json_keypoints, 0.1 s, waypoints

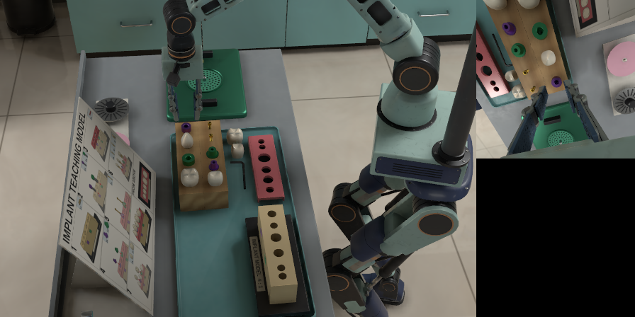R 570 136 128, 0 -1 -100, 96 27 0, 37. Camera 155 1427 1318, 15 -69 -71, -98 -21 0
{"arm": {"points": [569.7, 136.3, 248.3, 541.9, 127.8, 128.4, 597.1, 143.4, 128.2]}}

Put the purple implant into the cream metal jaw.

{"arm": {"points": [571.1, 138.4, 240.3, 544.6, 129.5, 120.1, 599.4, 146.6, 120.5]}}
